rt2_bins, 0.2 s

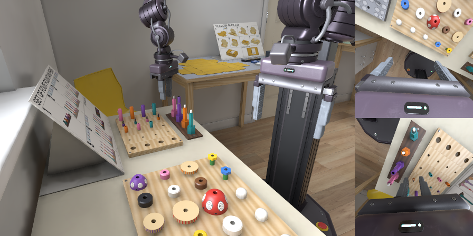R 324 -335 850, 0 0 -100, 97 22 0, 27. L 420 143 928, 0 0 -100, 0 -100 0, 110. Camera 856 304 1133, -61 -67 -42, -73 69 -3

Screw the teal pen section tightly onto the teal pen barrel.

0 140 126 122 128 128 218 192 128 128 128 128 128 128 0
